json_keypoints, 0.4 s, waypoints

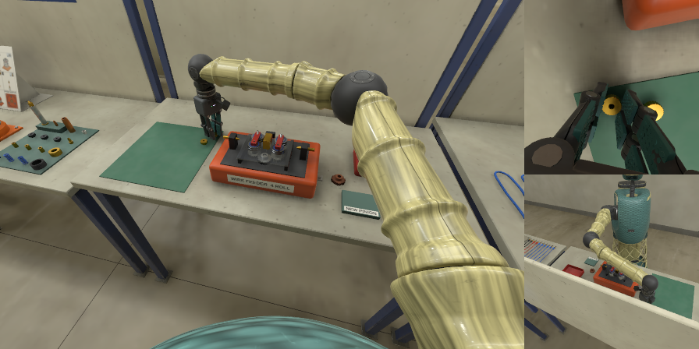R 902 77 29, 0 0 -100, -67 74 0, 23. Base. Head -7 44. Camera 132 -11 531, 71 -9 -70, -13 -99 0
{"arm": {"points": [901.8, 77.1, 149.0, 916.5, 61.1, 29.0, 887.9, 93.0, 28.9]}, "base": [0.0, 0.0, 0.000], "head": [-0.129, 0.770]}

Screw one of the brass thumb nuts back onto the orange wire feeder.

{"arm": {"points": [902.5, 77.9, 154.7, 914.6, 64.8, 34.8, 891.1, 90.9, 34.7]}, "base": [0.1, 0.0, 0.000]}
